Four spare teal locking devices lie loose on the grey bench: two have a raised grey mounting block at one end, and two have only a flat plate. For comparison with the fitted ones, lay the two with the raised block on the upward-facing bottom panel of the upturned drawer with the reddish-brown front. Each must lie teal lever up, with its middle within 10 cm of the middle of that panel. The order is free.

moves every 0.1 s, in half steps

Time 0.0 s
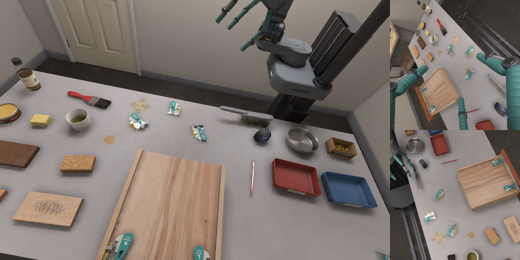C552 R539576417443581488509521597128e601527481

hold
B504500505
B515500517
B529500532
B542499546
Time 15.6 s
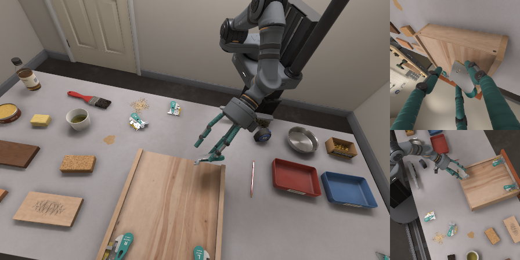C552 R529638333447565446557575534066e562551417

R486492460478520480500
R486494462480520480500
R486496462480520480500
R486496462478520480500
R488496462478518480500
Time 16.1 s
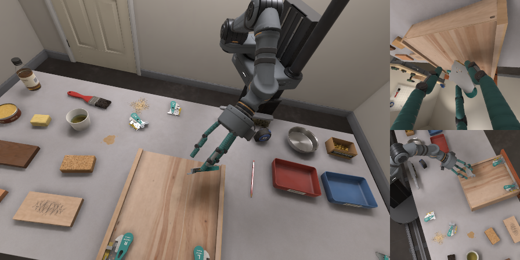C552 R526637322449565443576565506066e559555413

R487498464479518478500
R487498466479518478500
R487498466479518478500
R489498465479518478500
R489502465481518477500
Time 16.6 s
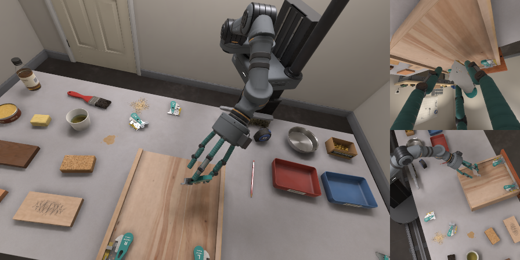C552 R522637312452564440587546480066e556560408

R487502466481520477500
R487502466481520477500
R490502467481518477500
R490502467481518477500
R490504467481518477500
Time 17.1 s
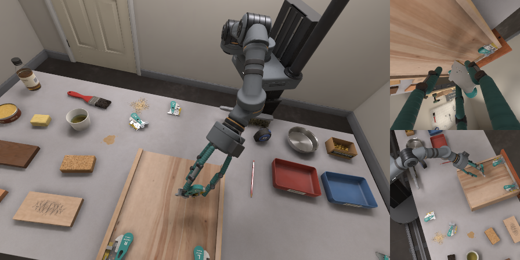C552 R519637304455565438589523460066e553565403

R488504468481520477500
R490504467481520477500
R490504469481518475500
R490506469483518475500
R488506470483518475500
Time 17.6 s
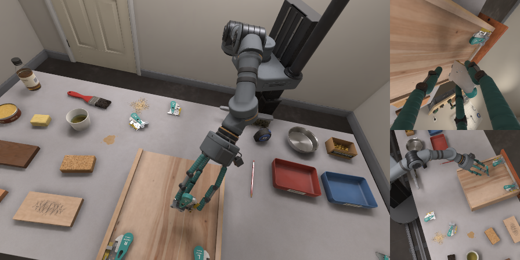C552 R516639294459564435580491441066e551571397

R490508469483518477500
R490510471483520477500
R491510473483520477500
R491510477486516480500
R493508483489512484500
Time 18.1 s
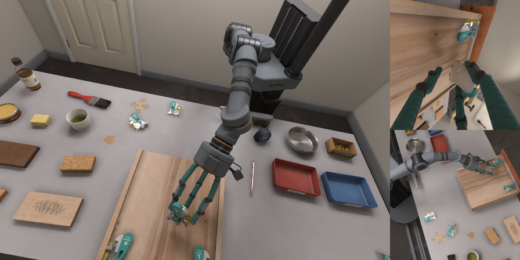C552 R513642286462564433563466431066e549578392

R496504491
hold
R502498500500500500500
hold
hold
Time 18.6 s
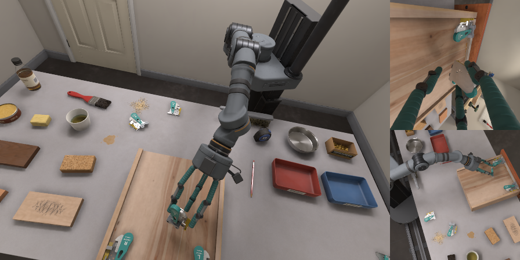C552 R513642285462564433560461430066e549579391

R498518502502500500500
R498534502504500499500
R500534500
R502522498
R502510500
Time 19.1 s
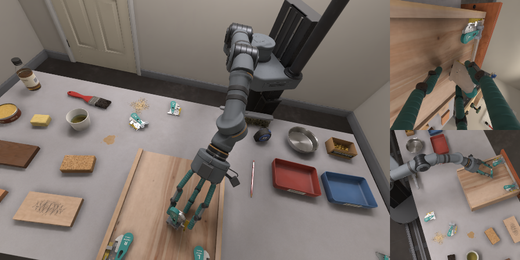C552 R513649285463565434560462429066e548583390

R500504500500500500531
R500498500
R500492500
R500490502
R500490502
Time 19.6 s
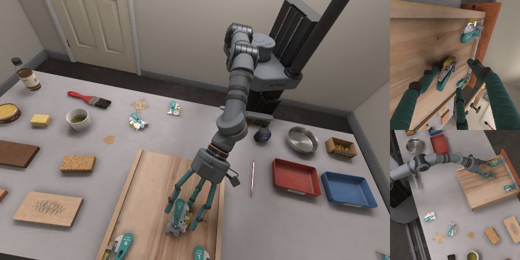C552 R513648285463565434560462429086e548582390

hold
hold
hold
R509500513
R518498527
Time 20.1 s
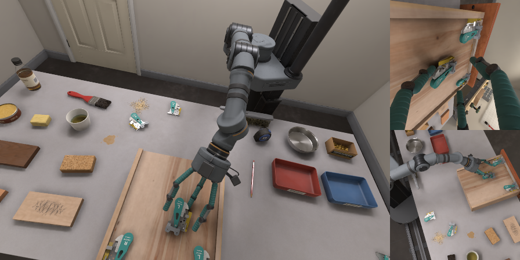C552 R514648286463565434560463429097e549581391

R523496542
R526492548
R522474540
R514458532502500500500
R495468538510498510500
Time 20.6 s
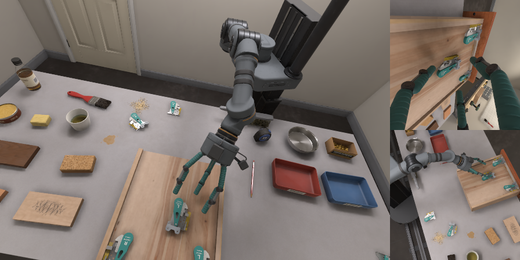C552 R519642297462565434560463429097e550575402

R476486545520494520500
R467496549525490524500e497462507
R466498547525486524511
R468498547525484522500
R468496547524484520500
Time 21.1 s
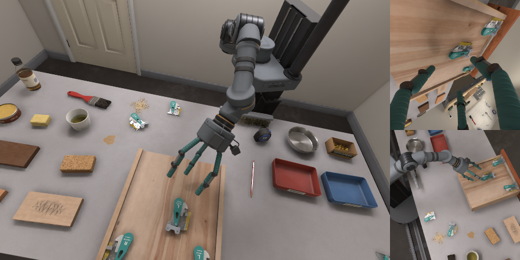C552 R512640309455568442572488431099e549566407

R470498547526482519500
R472500544526480517500
R474502542523478516500
R472502542523478516500
R472500542523478516500
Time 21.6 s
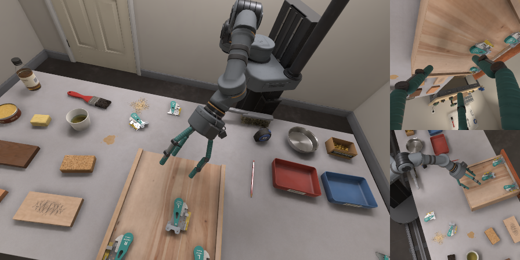C552 R503639322453572449584519449108e546559412

R472502542523478516500
R472502544523478516500
R470502547525478515500
R470504547527480515500
R470506547527480515500
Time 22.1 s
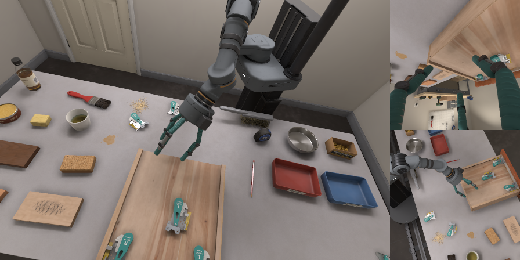C552 R495640335452576457588541475108e542553416

R467506551527482513500
R464508556529484513500
R463510558531488512500
R463512558533490512500
R459516561536496509500
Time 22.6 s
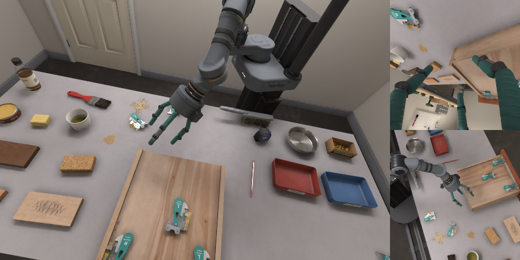C552 R486642348448580469584554500108e539550418

R458518565536500507500
R458522565536504505500
R458524565537508501500
R459528563536510495500
R461534563535510491500
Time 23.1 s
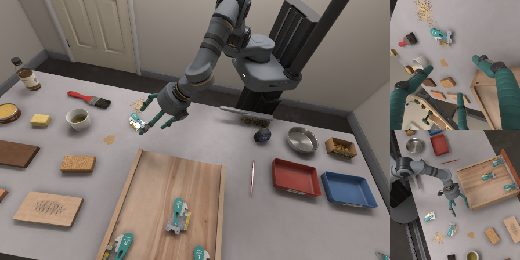C552 R473648368446584502583553518108e534554412

R461542563534508487500
R463548558531506484500
R464554556529502480500
R467558549526496479500
R475550538519492482500
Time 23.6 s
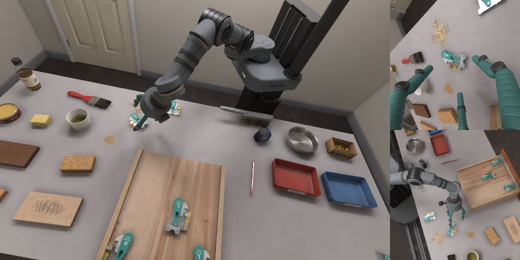C552 R463662384461587529591531528108e522569405

R484538523512492487500
R492518510505494493500
hold
R500500500
hold
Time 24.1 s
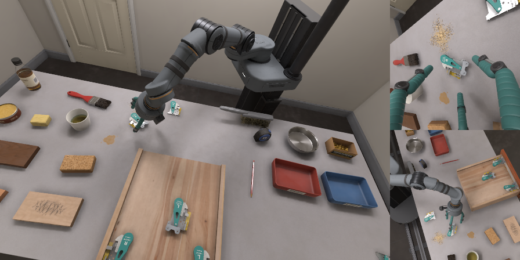C552 R461667387466588532591523534108e518575404

R498502500500500500484
R491520508
R485540515
R483542516
R488532511
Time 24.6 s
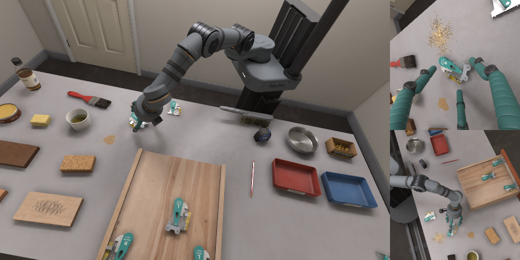C552 R458674389466588532591523533092e516579405

R493518505
R496508503
hold
hold
R500500500
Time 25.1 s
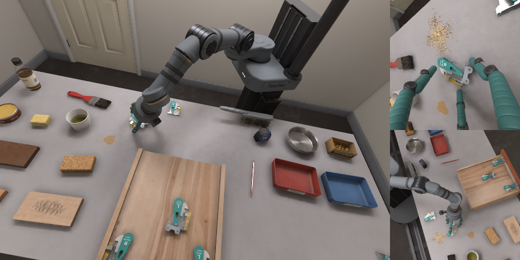C552 R457677390466588532591523533092e515580405

R500500500500500500464
hold
hold
hold
hold
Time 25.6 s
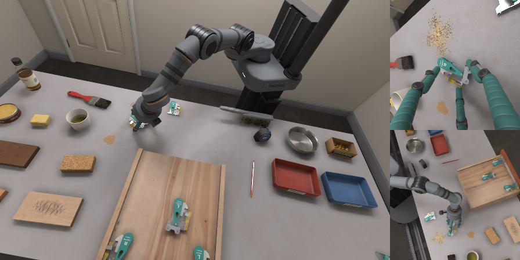C552 R457677390466588532591523533075e515581405

hold
hold
hold
hold
hold
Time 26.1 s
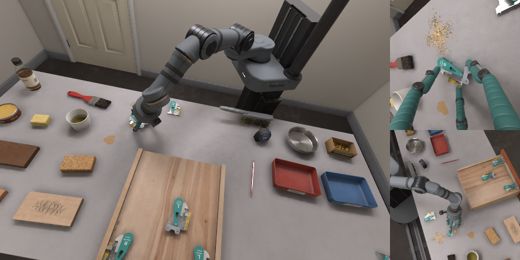C552 R457677390466588532591523533074e515581405

R502474498500498500500
R503448495500494500500
R507436484500482500500
R511434473500470502500
R517436462502464502500
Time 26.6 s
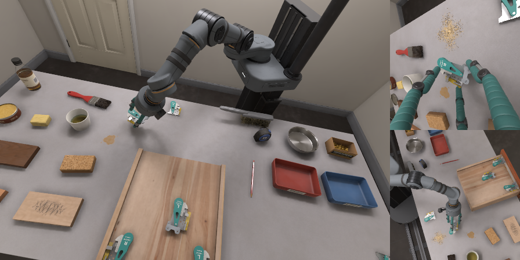C552 R459662386460588525584524549074e519569408

R518444456502464502500
R519452449502466502500
R520458447500466502500
R524464444500464502500
R525470440500464502500
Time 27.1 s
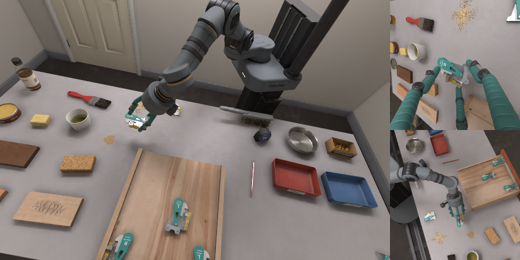C552 R465650371452587511562525575074e527559408

R526474436500466502500
R528476433500466500500
R529480429500464500500
R530484427500464500500
R534488422498464500500
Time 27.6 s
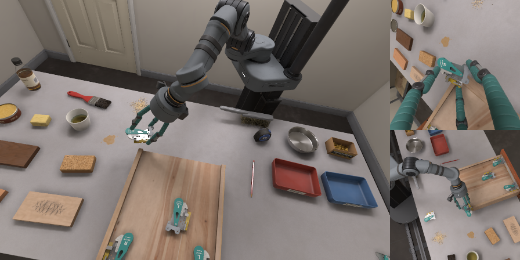C552 R473645352450587495534524591074e534557405

R536490415498466500500
R539494409500464498500
R541498406502464498500
R540502404500464498500
R542504404500466498500
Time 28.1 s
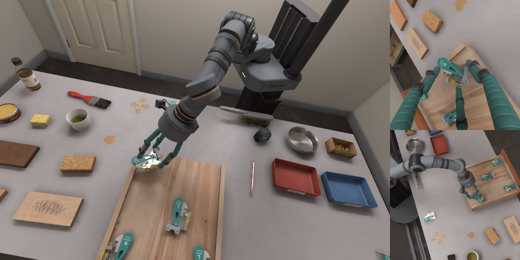C552 R484644329456588481505523597074e539563396

R541508406500466498500
R538512413498466500500
R528512433498470500500
R518508456498478500500
R508504478
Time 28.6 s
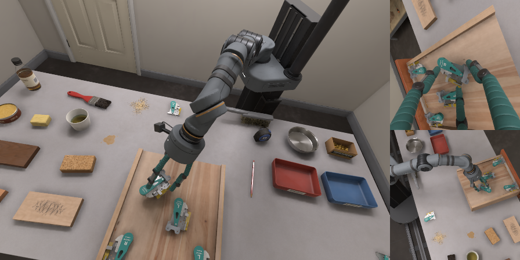C552 R493647308464588469477523594074e542575386

hold
hold
hold
R498520500
R500538500
R500538498
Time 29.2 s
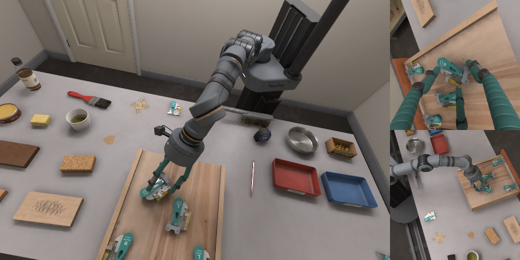C552 R493651308464588469477524594074e542577385

R500524500500498500500
R500512502
R500506500500500500519
hold
R500504500
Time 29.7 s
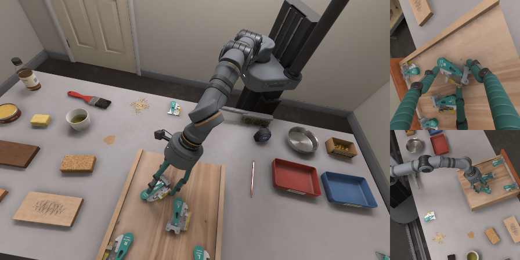C552 R493655308464588469476523594077e541579385

hold
hold
hold
hold
hold
R505476503
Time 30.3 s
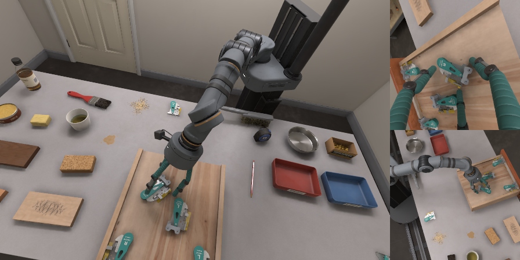C552 R493655308464588469476524594093e541579385

R512448510500500500535
R522424520
R534414530
R539414535
R542418537
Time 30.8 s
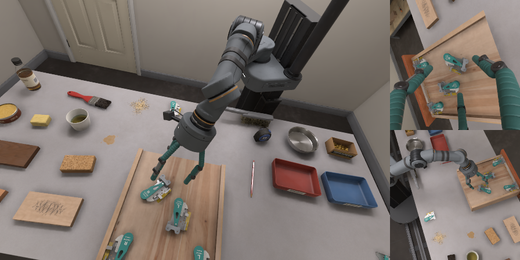C552 R500635314464588468476524594113e545561393

R537436533
R529458525
R515482513
R505496503
hold
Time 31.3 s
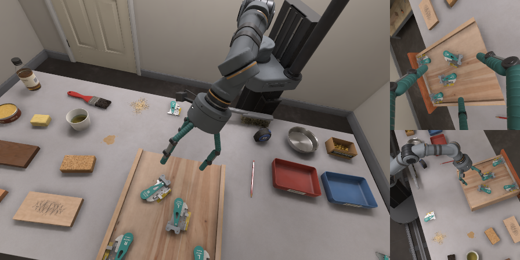C552 R507625320464588469476524594128e549552399

hold
hold
hold
hold
hold
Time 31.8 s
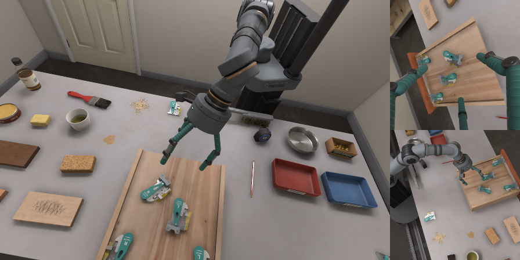C552 R507625319464588469476524594128e549553399

hold
hold
hold
hold
hold
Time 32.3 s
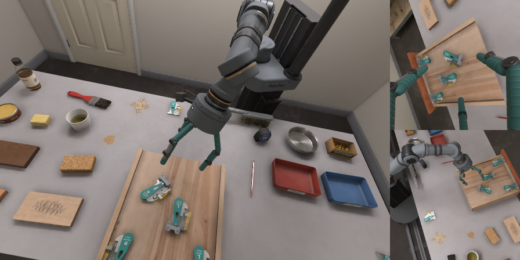C552 R507625319464588469476524594128e549553399

done
